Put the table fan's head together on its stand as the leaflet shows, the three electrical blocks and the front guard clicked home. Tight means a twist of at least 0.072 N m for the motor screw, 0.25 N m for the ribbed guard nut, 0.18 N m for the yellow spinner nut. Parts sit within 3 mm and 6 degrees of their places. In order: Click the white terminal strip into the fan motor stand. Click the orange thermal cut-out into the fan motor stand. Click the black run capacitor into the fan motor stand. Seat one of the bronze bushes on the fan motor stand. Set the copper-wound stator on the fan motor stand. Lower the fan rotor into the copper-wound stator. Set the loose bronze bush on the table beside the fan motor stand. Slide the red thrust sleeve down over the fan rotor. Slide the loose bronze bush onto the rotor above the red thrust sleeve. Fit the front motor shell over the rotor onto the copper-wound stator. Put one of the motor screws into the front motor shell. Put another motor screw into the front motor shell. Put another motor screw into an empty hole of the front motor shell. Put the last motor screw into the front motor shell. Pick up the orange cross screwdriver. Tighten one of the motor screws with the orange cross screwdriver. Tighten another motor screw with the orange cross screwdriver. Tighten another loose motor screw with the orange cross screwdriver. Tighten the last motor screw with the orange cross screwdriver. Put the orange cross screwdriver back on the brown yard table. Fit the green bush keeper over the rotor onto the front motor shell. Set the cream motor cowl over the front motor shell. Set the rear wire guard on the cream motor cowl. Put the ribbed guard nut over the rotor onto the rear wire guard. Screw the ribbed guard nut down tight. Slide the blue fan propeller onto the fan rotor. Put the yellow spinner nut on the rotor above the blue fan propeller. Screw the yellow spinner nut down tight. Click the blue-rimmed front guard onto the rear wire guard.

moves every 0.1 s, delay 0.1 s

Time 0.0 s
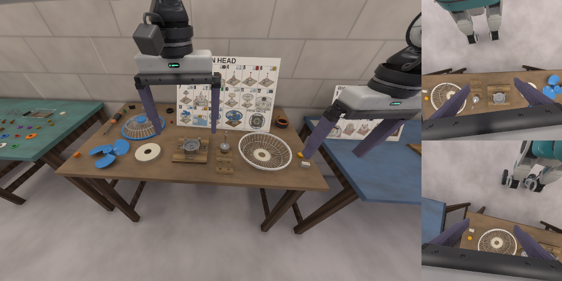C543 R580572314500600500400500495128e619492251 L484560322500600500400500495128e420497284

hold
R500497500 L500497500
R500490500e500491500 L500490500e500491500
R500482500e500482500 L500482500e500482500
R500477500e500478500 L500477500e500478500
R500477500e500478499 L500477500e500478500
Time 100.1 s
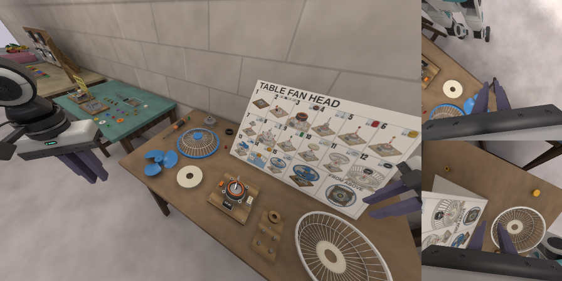C543 R625613295484599506462500407032e638546216 L422590305500600500405500470017e371523250

R550510507503517504500
R549511512503517503500
R547511520503517503500
R545513526503517503500
R541514532503517503500
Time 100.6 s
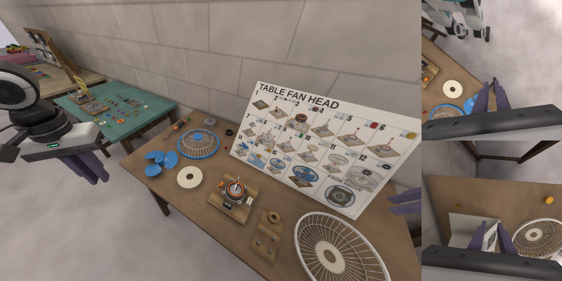C543 R649619302480597516437500422032e639546219 L422591305500600500405500470017e370524250

R536514537504517503500
R533515541504517502500
R530519541504517502500
R525522538504515501500e491504547
R516524526504512500500e492511532
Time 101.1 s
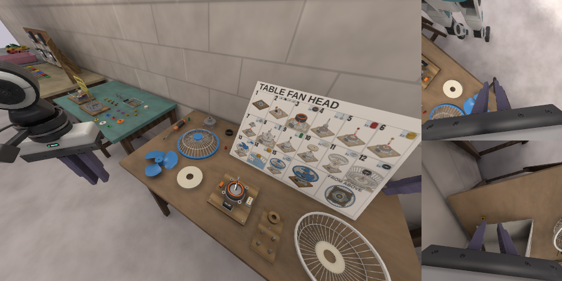C543 R668628322480594528416499446032e638540243 L422591305500600500405500470017e370523250

R507523514503508500500e495512516
R502514505502504500500
hold
R499500501
hold
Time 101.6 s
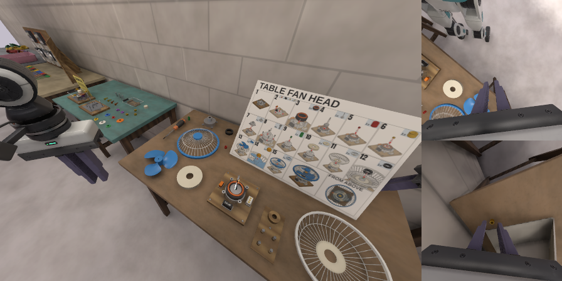C543 R671634327483593534411500454032e636544253 L422590305500600500405500470017e371523250

hold
hold
hold
R498510504
R496519507
R496520507
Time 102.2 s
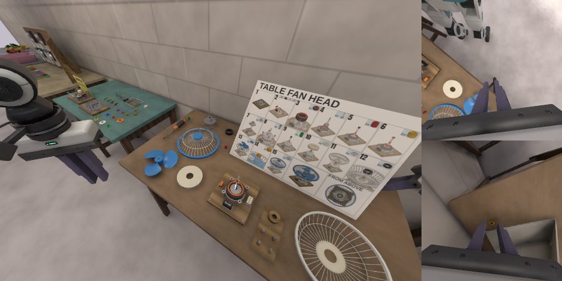C543 R670638329483593534411500454032e635546256 L422590305500600500405500470017e371523250

R498515505e496513509
R498508502
R499503500
hold
R500499500500500500468
hold
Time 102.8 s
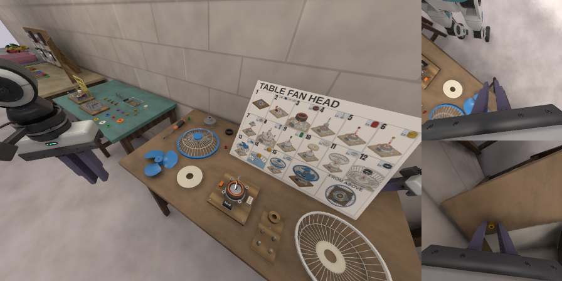C543 R669642330483593534411501454032e633549258 L422590305500600500405500470017e371523250

hold
hold
hold
hold
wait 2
R498486496
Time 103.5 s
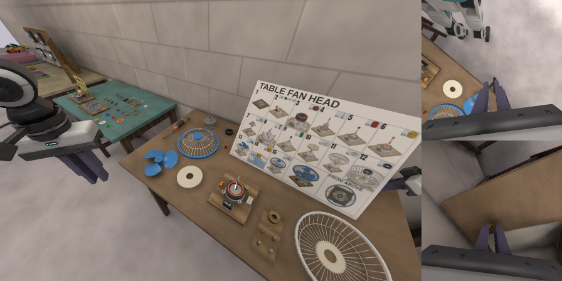C543 R669642330483593534411500454014e634549257 L422590305500600500405500470017e371523250

R494473490
R487472476
R479478465500500501500
R473483460
R469486459
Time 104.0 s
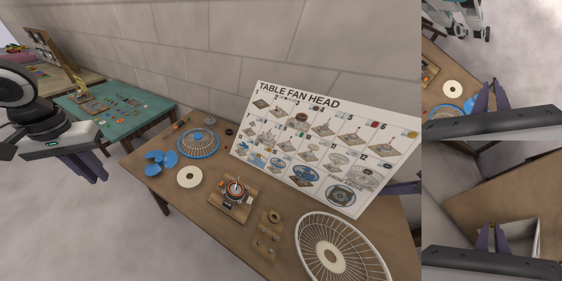C543 R663631319484593534411501455014e639542238 L422590305500600500405500470017e371523250

R466487460
R462488463
R457489471e491495459
R452491479e491496468
R448494490e494496481
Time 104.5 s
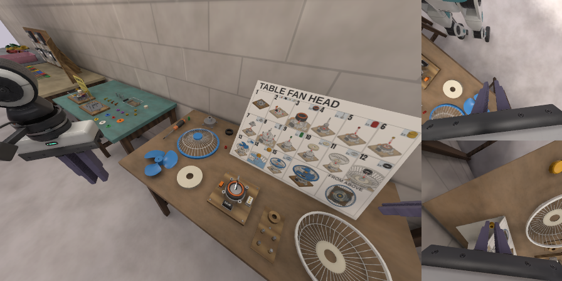C543 R643624300484593534411501455014e637539209 L422590305500600500405500470017e371523250

R447497499e498496495
R447500508e502498506
R448502514
R449504517
R450506519
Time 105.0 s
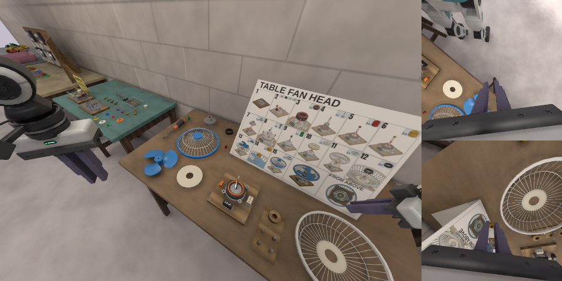C543 R611623303484593533411501454014e637536211 L422589305500600500405500470017e371523250

R451508521
R452509522
R452510521
R452511520
R452512520e497509554
